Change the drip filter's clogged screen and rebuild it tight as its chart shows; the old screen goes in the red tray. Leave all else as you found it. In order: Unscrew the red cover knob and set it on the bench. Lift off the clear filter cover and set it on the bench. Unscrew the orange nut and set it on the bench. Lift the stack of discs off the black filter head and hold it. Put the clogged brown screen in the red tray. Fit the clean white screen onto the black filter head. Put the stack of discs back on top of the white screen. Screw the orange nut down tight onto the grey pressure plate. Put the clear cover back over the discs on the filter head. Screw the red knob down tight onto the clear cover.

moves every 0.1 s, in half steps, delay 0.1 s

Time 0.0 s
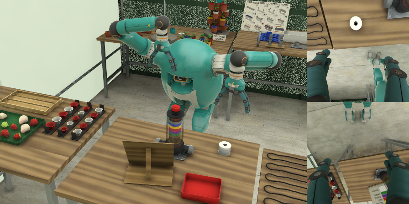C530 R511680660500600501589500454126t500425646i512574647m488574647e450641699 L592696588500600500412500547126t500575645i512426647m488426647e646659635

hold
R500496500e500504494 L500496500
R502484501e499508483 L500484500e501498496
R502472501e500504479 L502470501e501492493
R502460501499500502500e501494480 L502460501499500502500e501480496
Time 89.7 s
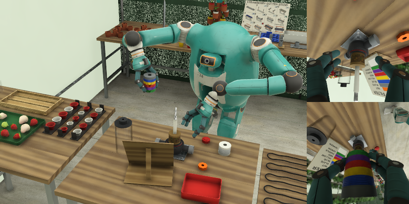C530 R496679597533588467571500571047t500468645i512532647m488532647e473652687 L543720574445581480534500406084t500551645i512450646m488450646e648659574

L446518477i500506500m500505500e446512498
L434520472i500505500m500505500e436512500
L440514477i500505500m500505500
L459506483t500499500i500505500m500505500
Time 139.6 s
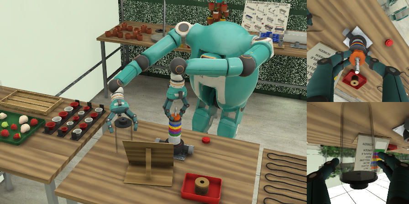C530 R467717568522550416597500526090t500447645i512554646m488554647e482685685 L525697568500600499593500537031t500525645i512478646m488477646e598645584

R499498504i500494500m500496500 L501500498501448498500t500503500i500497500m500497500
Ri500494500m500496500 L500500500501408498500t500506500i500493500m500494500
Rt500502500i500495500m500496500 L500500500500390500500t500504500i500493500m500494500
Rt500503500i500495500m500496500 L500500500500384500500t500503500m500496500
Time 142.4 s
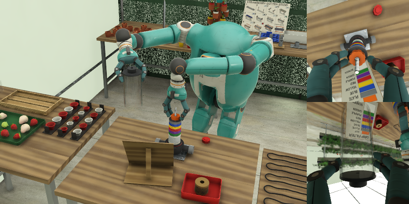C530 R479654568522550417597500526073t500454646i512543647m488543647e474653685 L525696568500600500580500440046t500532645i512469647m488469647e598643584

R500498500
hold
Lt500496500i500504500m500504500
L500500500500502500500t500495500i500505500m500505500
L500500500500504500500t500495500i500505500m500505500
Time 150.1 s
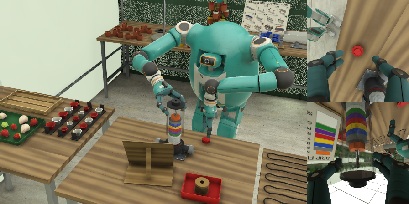C530 R525693569549552430582500557073t500454646i512543647m488543647e481677681 L565729586500600500497500400070t500544646i512458647m488457647e638655573

R500500500
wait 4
L500502500
hold
hold
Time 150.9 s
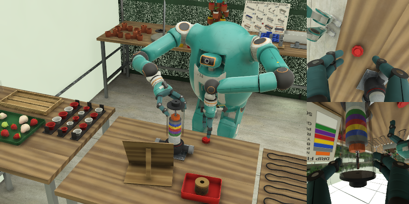C530 R525693569549552430582500557073t500454646i512543647m488543647e482678681 L565729586500600500497500400070t500544646i512458647m488457647e638655573

hold
R500502500 L500512500t500495500i500505500m500505500
R500506500 L500528500
R500510500 L500544500t500495500i500505500m500505500
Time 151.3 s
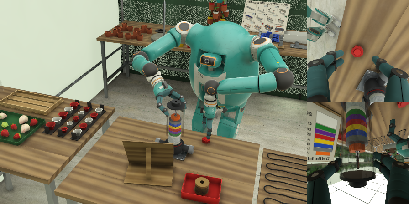C530 R525693569549552430582500557073t500454646i512543647m488543647e482678681 L565731586500600500497500400065t500542646i512460647m488459647e638656573

R500510500 L499550502t500495500i500505500m500505500
R500510500 L499544502t500495500i500505500m500505500
R502508501 L502532501t500495500i500505500m500505500
R502506501 Lt500495500i500505500m500505500
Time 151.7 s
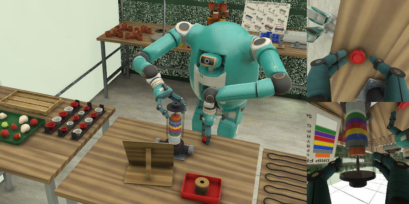C530 R525696569549552430582500557073t500454646i512543647m488543647e482679681 L565741586500600500497500400054t500536646i512465647m488465647e637661573

R500506500 L500504500t500495500i500505500m500505500
Lt500495500i500505500m500505500
R499502502 Lt500494500i500505500m500505500
Lt500494500i500506500m500505500
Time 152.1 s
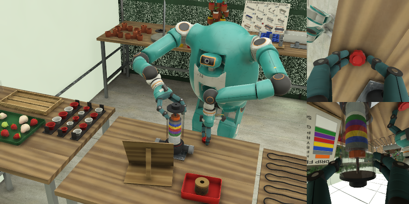C530 R525697569549552430582500557073t500454646i512543647m488543647e482680682 L565742586500600500497500400042t500530646i512471647m488470647e636662574

Lt500494500i500506500m500505500
Lt500494500i500506500m500505500
Lt500499500i500506500m500505500
Lt500494498i500504499m500504499
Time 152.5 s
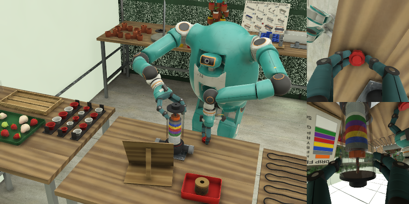C530 R525697569549552430582500557073t500454646i512543647m488543647e482680682 L565742586500600500497500400032t500525646i512476647m488475647e636662574

Lt500485494i500510496m500510496
Lt500476490i500516494m500516494
Lt500476490i500518494m500517494
R500500500 L500496500m500518495
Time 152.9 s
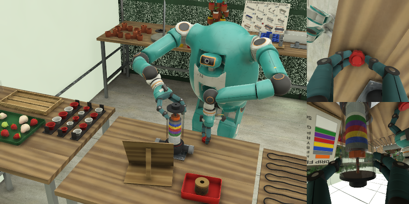C530 R525697569549552430582500557073t500454646i512543647m488543647e482680682 L565742586500600500497500400029t500523645i512478646m488476646e636662574

R500510500 L500482500i500518494m500518494
R500522500 L500462500500498500500
R500526500 L498436499500490500500e505460497
R500522500 L497414497500480500500e505448497
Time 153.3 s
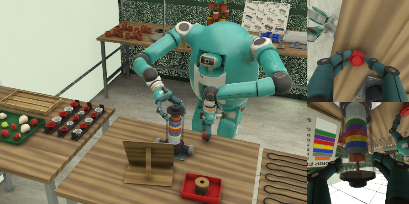C530 R525700569549552430582500557073t500454646i512543647m488543647e483681682 L565736586500600500498500400029t500523645i512478646m488476646e637660573

R499520502 L493400496500468500500e503448500
R499518502 L488398495501458498500e499450502
R500510500 L485396493501452498500e493448502
L485398493500448500500
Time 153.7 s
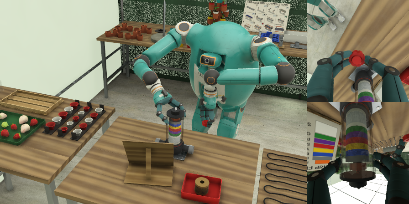C530 R525704569549551430582500557073t500454646i512543647m488543647e483683683 L564714585500600500524500403029t500523645i512478646m488476646e638649573

L484398494500444500500
R499502502502500501500 L481396491500442500500
L476398488501440498500
L468404485501440498500
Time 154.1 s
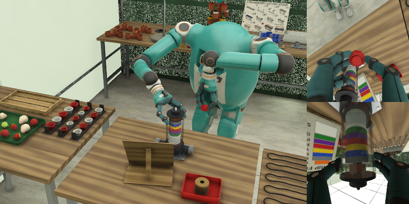C530 R525704569549552430582501557073t500454646i512543647m488543647e483684683 L560692583500600500562500422029t500523645i512478646m488476646e635638574

L449418477500442500500
L430436468500444500500
L415462464500448500500
L408484460500452500500
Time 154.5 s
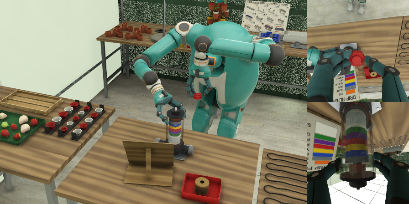C530 R525704569549552430582501557073t500454646i512543647m488543647e483683683 L548675578500600501590500456029t500523645i512478646m488476646e624630577

L409498458498458499500
L416504462497466500500
L437506472499478502500
L459504480499490502500
